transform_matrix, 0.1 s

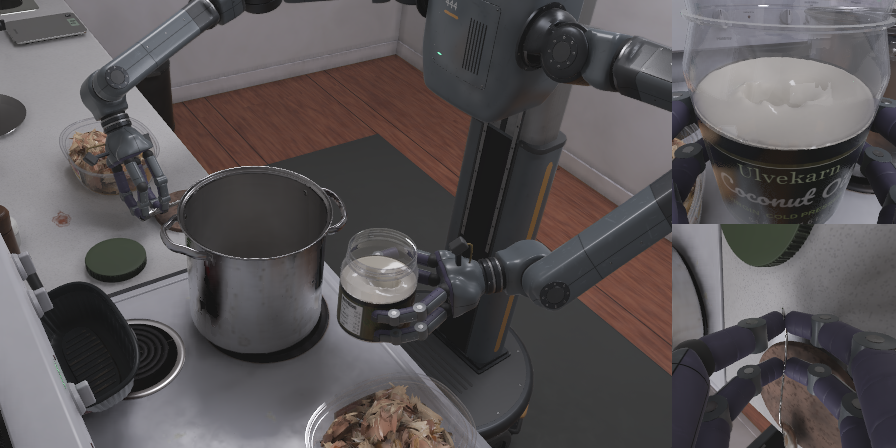R 746 -231 46, -4 65 -76, 11 -76 -65, 0, tips 22 -6 175, 22 9 175, -22 8 175, -22 -9 176. L 608 335 173, 87 -46 -17, -46 -89 1, 106, tips 22 63 176, 22 -62 177, -22 -64 176, -22 64 176. Camera 1227 972 1006, -50 -61 -61, -80 59 6
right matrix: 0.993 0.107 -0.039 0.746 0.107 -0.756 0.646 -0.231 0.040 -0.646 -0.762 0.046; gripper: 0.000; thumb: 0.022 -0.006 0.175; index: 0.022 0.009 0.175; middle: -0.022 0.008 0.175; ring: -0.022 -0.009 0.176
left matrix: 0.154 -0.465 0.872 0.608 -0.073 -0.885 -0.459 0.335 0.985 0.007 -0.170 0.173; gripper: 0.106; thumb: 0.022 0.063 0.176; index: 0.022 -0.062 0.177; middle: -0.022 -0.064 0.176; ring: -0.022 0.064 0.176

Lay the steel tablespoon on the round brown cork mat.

right matrix: 0.993 0.111 -0.035 0.745 0.107 -0.755 0.647 -0.232 0.046 -0.646 -0.762 0.042; thumb: 0.023 0.011 0.166; index: 0.022 -0.013 0.164; middle: -0.023 -0.012 0.165; ring: -0.022 0.008 0.169
left matrix: 0.152 -0.465 0.872 0.607 -0.074 -0.885 -0.459 0.334 0.986 0.005 -0.169 0.176; gripper: 0.092; thumb: 0.022 0.035 0.174; index: 0.022 -0.018 0.171; middle: -0.022 -0.019 0.170; ring: -0.022 0.019 0.170
